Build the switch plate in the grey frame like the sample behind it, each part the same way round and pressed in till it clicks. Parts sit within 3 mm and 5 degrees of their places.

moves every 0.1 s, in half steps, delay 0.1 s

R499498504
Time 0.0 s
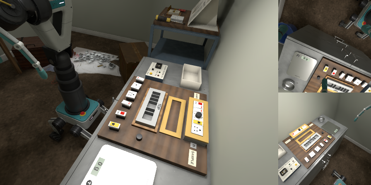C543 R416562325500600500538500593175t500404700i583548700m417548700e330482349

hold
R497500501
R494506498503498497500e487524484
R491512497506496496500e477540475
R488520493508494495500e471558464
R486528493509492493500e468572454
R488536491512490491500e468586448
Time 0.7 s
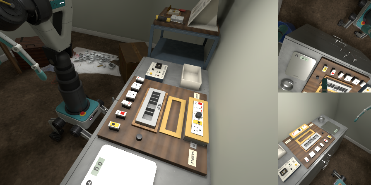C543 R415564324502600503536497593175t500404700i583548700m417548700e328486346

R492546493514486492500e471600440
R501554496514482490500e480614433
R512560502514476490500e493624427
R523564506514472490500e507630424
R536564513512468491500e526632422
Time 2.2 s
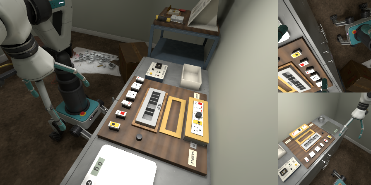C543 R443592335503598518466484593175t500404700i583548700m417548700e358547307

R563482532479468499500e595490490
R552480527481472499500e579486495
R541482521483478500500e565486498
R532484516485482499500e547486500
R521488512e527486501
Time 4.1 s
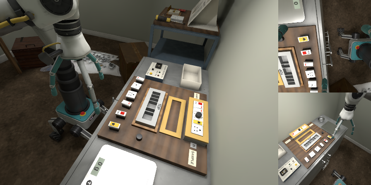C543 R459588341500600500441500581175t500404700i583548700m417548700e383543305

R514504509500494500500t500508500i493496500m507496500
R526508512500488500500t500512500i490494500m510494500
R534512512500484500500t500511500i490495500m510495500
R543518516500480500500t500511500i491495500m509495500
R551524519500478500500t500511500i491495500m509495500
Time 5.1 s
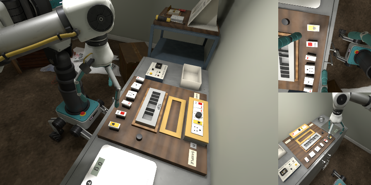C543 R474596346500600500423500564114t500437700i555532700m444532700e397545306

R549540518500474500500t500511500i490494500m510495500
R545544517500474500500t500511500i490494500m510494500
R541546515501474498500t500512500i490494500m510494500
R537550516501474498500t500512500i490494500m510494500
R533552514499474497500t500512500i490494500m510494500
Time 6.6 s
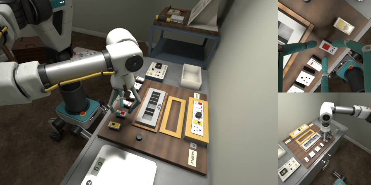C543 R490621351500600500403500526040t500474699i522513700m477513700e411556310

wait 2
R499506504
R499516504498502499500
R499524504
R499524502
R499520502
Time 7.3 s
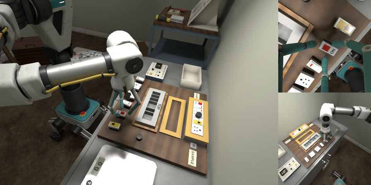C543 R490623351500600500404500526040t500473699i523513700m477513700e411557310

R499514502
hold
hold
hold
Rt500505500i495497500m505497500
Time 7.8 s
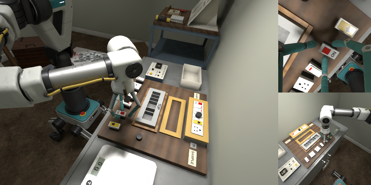C543 R490627351500600500404500527040t500473699i523513700m477513700e411558311

Rt500511500i490494500m510494500
Rt500511500i490494500m510494500
Rt500503499i495497498m505497498
Rt500503498i491496496m509496496
Rm508496496
Ri492497497
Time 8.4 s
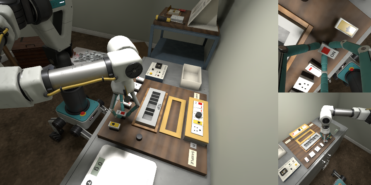C543 R490627351500600500404500527023t500482699i516508699m484508699e411558311

hold
hold
R499478502m508498498
R502458505e505480498
R517438517501500503500
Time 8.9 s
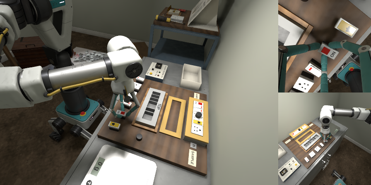C543 R490626351500600500404500527022t500483698i516508699m484508699e411558311

R539432533501502504500m508497498
R569440555502504507500
R590454574501504509500
R605470585501504509500
R610480589501504509500
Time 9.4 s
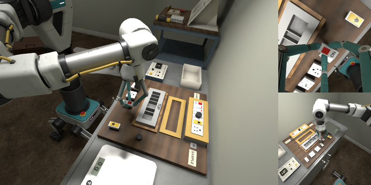C543 R499615358497600501404497528022t500483698i516508699m484508699e424553316

R612488590502506507500i492498498
R611494587502506507500
R602500582502504505500
R588504573501504504500
R569508557
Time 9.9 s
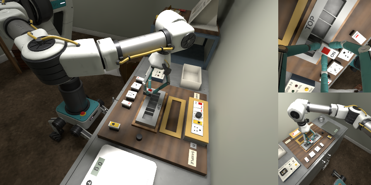C543 R521613376490599503406490531023t500483698i516508699m484508699e449551335

R551512542499502502500
R529518526
R514522514
R502522505
R499518502501500498500
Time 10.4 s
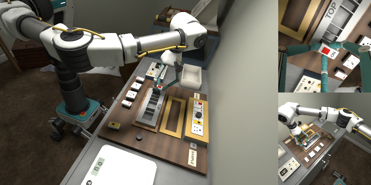C543 R532616384488599503406487533023t500483698i516508699m484508699e459551347

hold
hold
R499500502
hold
hold
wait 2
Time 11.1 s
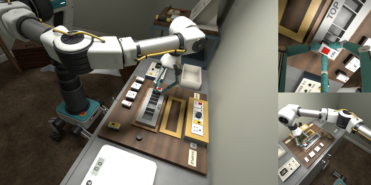C543 R532619384488599503406488532023t500483698i516508699m484508699e458553346

R497498503500502500500
R499502504
R499504502
R499504502499500497500
R500502500498500495500
R497500503497500490500
R494500504495500485500
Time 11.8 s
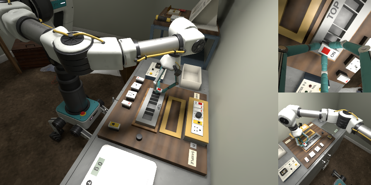C543 R532620384489599503406489533023t500483698i516508699m484508699e458553346

R489502507495500485500i493497498
R489502507496500488500
R492502505
hold
Rm508498497
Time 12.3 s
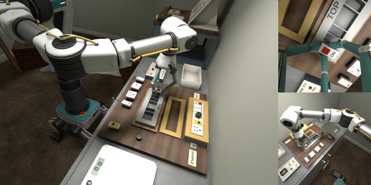C543 R531620384498600500406498533023t500483698i516508699m484508699e455554341

hold
hold
Rt500502500i496499499m504499499
Rt500499500i499500500m500500501
Ri501500500m499500500
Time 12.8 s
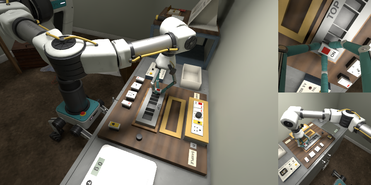C543 R531621384498600500406498533023t500483698i516508699m484509699e455554341

Rt500498500i501501500m499501500
Rt500498500i502501500m499501500
Rt500497500i502502500m498502500
Rt500497500i504502500m496502500
Rt500497501i503502500m497502500
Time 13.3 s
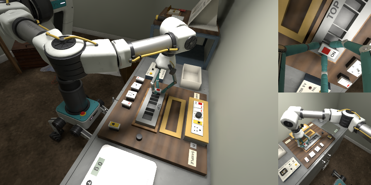C543 R531621384498600500406498533029t500479699i519509699m482510699e455554341

Rt500497501i502502500m498502500
hold
R499490502
R497474501499498497500
R497464503t500506500i495498500m505497500
R492468504t500511500i490495500m510494500
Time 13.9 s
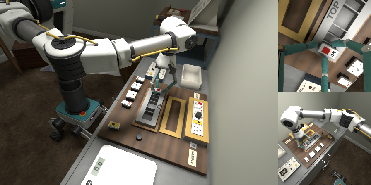C543 R531620384498600500406498533037t500476700i522512700m478512699e455554341

R489480507t500512500i489494500m510494500
R486492508t500501499i498499499m502499499
R487496506t500506498i493496497m507496497
R490498505t500503500i498499500m502499500
R492500504t500502501
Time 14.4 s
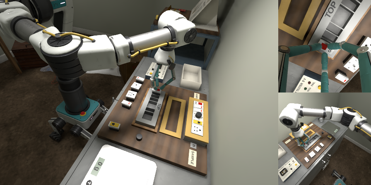C543 R530616385499600500405499533014t500487698i511507698m489507698e454552340

R497504503t500497501i503501501m497502501
R499506504t500504499i495497499m505497499
R499508502t500502500i499499500m501499500
R499512504t500502499i498499499m502499499
R499516502t500505499i493496498m506496498
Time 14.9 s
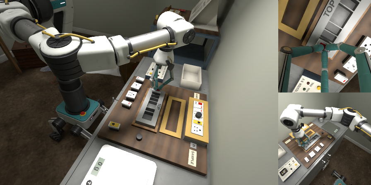C543 R529617385499600500405499533004t500492699i507504699m493504698e453552340

R497520501t500501500i499500500m501500500
R497524501t500503499i496498499m504498499
R497530503t500497501i503502502m497502502
R499532502500500500500t500497502
R499528502t500496502i504503502
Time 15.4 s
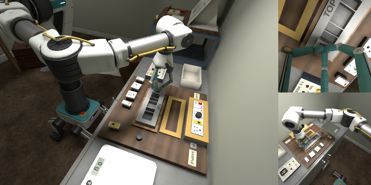C543 R529620385500600500405500533000t500493698i505503698m494503698e453554339

R497532501t500496502m496503503
R497532501i505503503m495504503
R497532501t500495502i505504503
Rt500495502i505504503m495504503
Rt500494503i505504503m494504503
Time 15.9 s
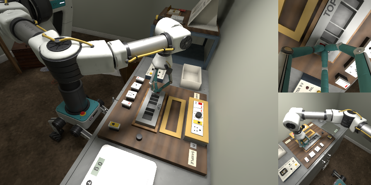C543 R529622385500600500405500533001t500493698i506504698m494504698e453555339

Ri506504503
Rt500493504m493504504
R497520501t500489504i509506504m490506504
R497500501t500481503i516509503m484509503
R495480507499502502500t500473503i523513503m476513503
R481468529500504500500t500469502i517510500m482510500
R463464561500506500500t500485499i504502498m496502498
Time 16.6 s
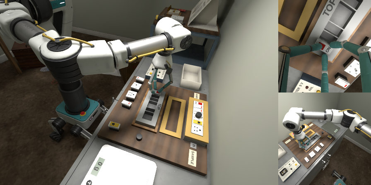C543 R529621385500600500406500533035t500478701i521513701m479513702e453555339

R441472591500508500500t500504498i496498498m504498498
R433488607500508500500t500510499i496497499m505497499
R433504607500508500500t500508500i497498500
R438514601500508500500i499499500
R449520581
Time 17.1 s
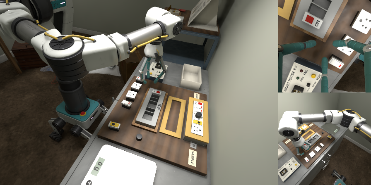C543 R519617402500600500407500538042t500472700i523514700m476514700e454554341

R462524558501504503500
R477518534
hold
R495502507500502500500
hold
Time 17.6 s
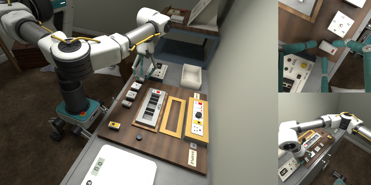C543 R511621413500600500409500540041t500473700i523513700m477514700e456557344

hold
R499498502
R499504502
R500512500
R500522500
R500526500
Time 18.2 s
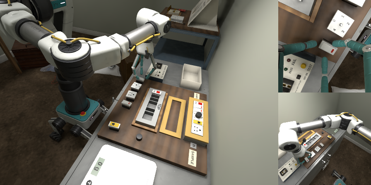C543 R511622413500600500409500541041t500473700i523513700m477514700e456558344

R499524502
R499516502
R499510504
hold
hold
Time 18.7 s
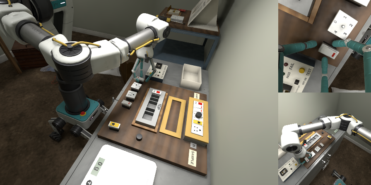C543 R511626413500600500409500541041t500473700i523513700m477514700e456560344

R499498502
Rt500507500i495497500m505497500
Rt500512500i490494500m510494500
Rt500511500i490494500m510494500
Rt500505498i495497498m505497498
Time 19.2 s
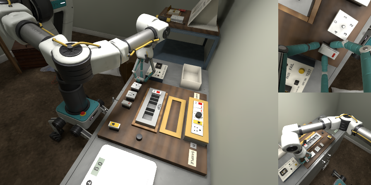C543 R511627413500600500409500541024t500483700i517509700m483510700e456560344

Rt500506497i492496496m508496496
hold
Rt500504499
hold
hold
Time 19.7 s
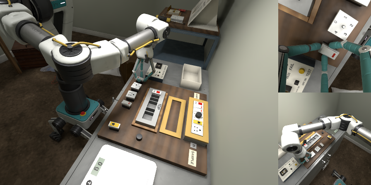C543 R511627413500600500409500541022t500484699i516509699m484509699e456560344

R499482504
R499468504500494500500
R499456504500470500500
R500454500499440502500
R505456491501408504500
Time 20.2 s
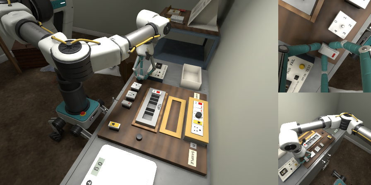C543 R511622413500600500406500533022t500484699i516508699m484509699e456558344

R509456480500386506500
R514462467500374506500
R515470459498370506500
R517478453497368503500
R518484451497368503500
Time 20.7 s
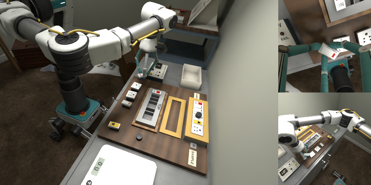C543 R513615407497600498412496454022t500484699i516508699m484509699e456552343

R518488451497368503500
R520490452495368502500
R518492451495366502500
R518494451494366500500
R517494449494366500500
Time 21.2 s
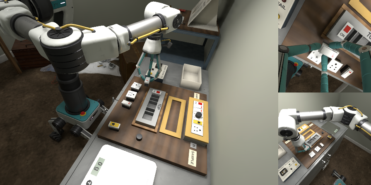C543 R518613396499600493486493401022t500484699i516508699m484509699e454548341

R516496450494368500500i492497498m508497498
R514498450494370498500
R515502452494376498500
R512504455497390497500
R511506464497406497500
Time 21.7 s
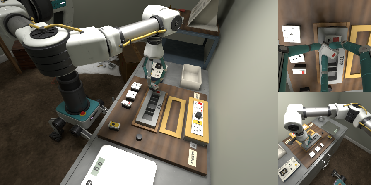C543 R522613385508599492570489429022t500484699i516509699m484509699e449546334

R507508475499426497500
R506508485498444499500
R502514494498466499500
R502520501
R501522503
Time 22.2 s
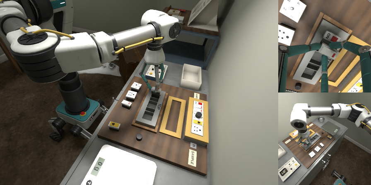C543 R524615381512599496594487467022t500484699i516509699m484509699e445548330

R501518504
R499512504500500500500
hold
hold
hold
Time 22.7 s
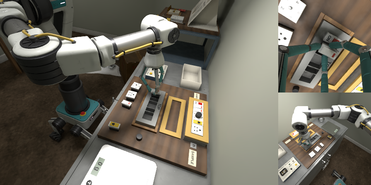C543 R524619381512599496594487468022t500484699i516509699m484509699e445550330

hold
R499498502
R501500503501500503500i491498498
R501502503
R499504502
R497504501499500502500
R497502503501500504500
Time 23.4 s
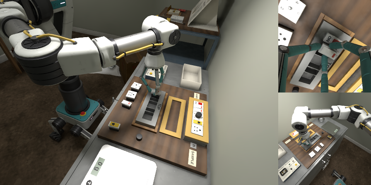C543 R524619381511599496594489468022t500484699i515510699m484509699e445550330

R499502502503500510500
R504502501505500515500
R506502500505500515500i492496497m509497497
R508502501504500512500
hold
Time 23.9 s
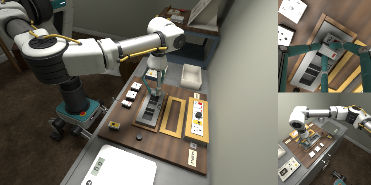C543 R524621381503600499595497468022t500484699i515509699m484509699e447551333

R502500501i491497497
hold
hold
hold
hold
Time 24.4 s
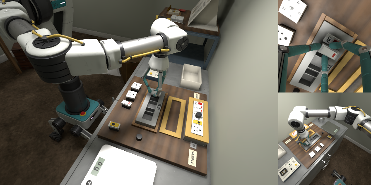C543 R525621381501600500595499468022t500484699i516509699m484509699e448551334

hold
R499498502
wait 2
Rt500502500i496498499m505499499
Rt500501500i500500501m500500501
R499498502t500499500i501501500m499500500
Rt500498500i501501500m499501500
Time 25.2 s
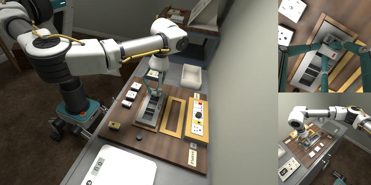C543 R525621380501600500595499468023t500484699i516509699m483510699e448551334

Rt500497499i501501499m498501499
Rt500497500i502502500m498502500
Rt500497500i503502500m497502500
Rt500496500m499501500
Rt500496500m499500500
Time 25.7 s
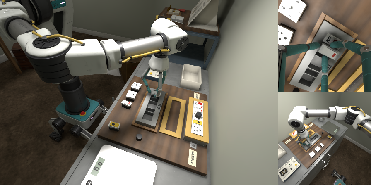C543 R525621380501600500595499468031t500480699i519511699m480512699e448551334

hold
R499488502
R501474503499500502500
R504464501501500503500t500504500i496497500m504498500
R506470500t500510500i491494500m509495500
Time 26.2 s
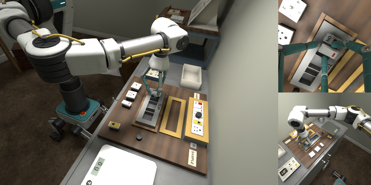C543 R525620380501600500595499468035t500476699i520512699m480512699e448551334

R509482499t500510500i490494500m510495500
R511492498i496498500m504498500
R511496498t500503499i495497498m505497498
Rt500500501i498499500m501499500
Rt500503501i498499501m502498501
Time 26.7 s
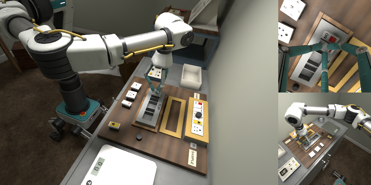C543 R527616380500600500595501468012t500487699i510506699m490506699e450549335

R499502502
R499504502t500504499i496498499m504498499
R499510502t500501500i499500500m501500500
R499516502
R499524504
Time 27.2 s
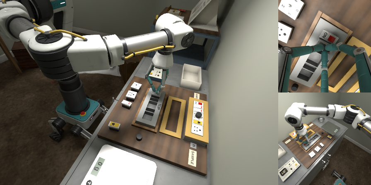C543 R527617379500600500595500468004t500491699i507504699m493504699e450549335

R499528504
R497536503i501500500
R499532502
R497534501i502500501m499501501
R499530502i502500501
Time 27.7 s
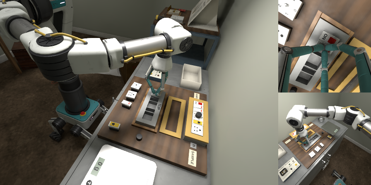C543 R527621379500600500595500468005t500491699i507505699m492504699e450551336

R499526502
Rm499502502
Ri503502502
Rt500503499i499499500m502500500
Rt500507498i493496498m507497498
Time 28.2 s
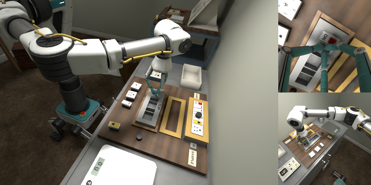C543 R527621380501600500595500468004t500491699i507504698m492504698e450552336

R499522502t500506498
R497500501499502502500t500500499i499500500m501501500
R496478501t500489501i511506502m490506502
R473468492499504502500t500482501i517510502m483510502
R443462486500504500500t500485501i517510502m483510502
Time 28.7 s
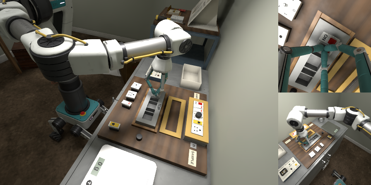C543 R527622380500600500594501467005t500489698i507504697m493504697e450552336

R411472476500506500500m492505501
R391486471500508500500i503502500
R382498467500510500500e409498428
R382504467500510500500
R388508469499508502500
